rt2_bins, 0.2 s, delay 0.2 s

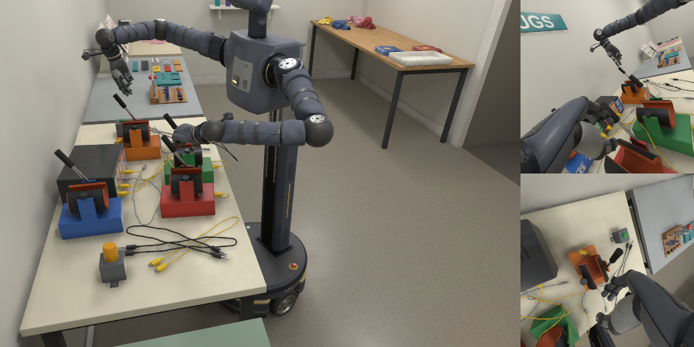R 441 -372 1131, -24 63 -74, -14 -77 -62, 28, tips 15 25 125, 24 68 125, 6 69 125, -10 40 66, -22 39 60. L 434 109 1072, -10 -45 -89, -34 85 -40, 24, tips 14 -27 125, 24 -66 125, 6 -66 125, -10 -40 66, -21 -39 60. Base. Camera 1002 1215 1711, -54 -66 -52, -79 62 4

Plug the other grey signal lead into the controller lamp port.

0 128 128 128 128 128 128 179 128 128 128 128 128 128 128 128 128 128 128 128 128 128 128 128 128 128 128 128 128 191 128 128 128 128 128 128 128 128 128 128 128 128 128 128 128 85 128 128
